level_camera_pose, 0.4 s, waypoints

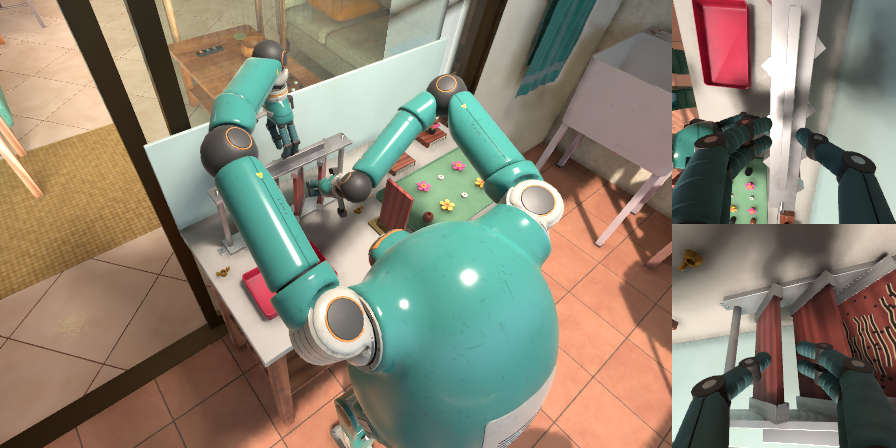R -3 776 792, -33 65 69, -90 -1 -43, 28, tips 0 -23 146, 12 22 146, -12 22 147. L -106 650 791, 7 100 -4, -60 8 80, 25, tips 0 22 145, 12 -21 146, -12 -21 147. Base. Camera 1746, 4 77 64, 100 -5 0
R499694448467565569410499457028t500500500i500500500m500500500 L474663448507600496440508580025t500500500i500500500m500500500 B500500500

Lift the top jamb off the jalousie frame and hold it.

R499694452467565569410499457028i500501500m500501500 L473666448507600496440508580025 B501500500
